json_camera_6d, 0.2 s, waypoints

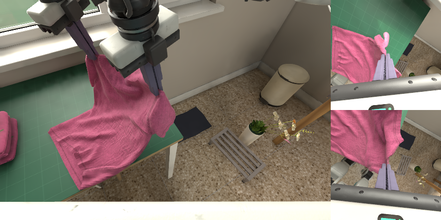R -23 -54 386, 10 45 89, 74 -63 23, 2. L -228 -175 482, 9 46 89, 40 -83 39, 2. Base. Head 0 55. Camera 1295, 0 -57 -82
{"right": {"position": [-0.023, -0.054, 0.386], "rotation": [-0.662, -0.635, 0.398, 0.742, -0.629, 0.231], "gripper": 0.002}, "left": {"position": [-0.228, -0.175, 0.482], "rotation": [-0.911, -0.319, 0.261, 0.402, -0.831, 0.385], "gripper": 0.002}, "base": [0.000, 0.000, 0.000], "head": [-0.001, 0.959]}

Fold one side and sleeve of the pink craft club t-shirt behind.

{"right": {"position": [-0.014, -0.078, 0.367], "rotation": [-0.751, -0.566, 0.342, 0.647, -0.733, 0.208], "gripper": 0.000}, "left": {"position": [-0.227, -0.190, 0.451], "rotation": [-0.927, -0.290, 0.237, 0.357, -0.875, 0.327], "gripper": 0.000}, "base": [0.000, 0.000, 0.000], "head": [-0.001, 0.959]}
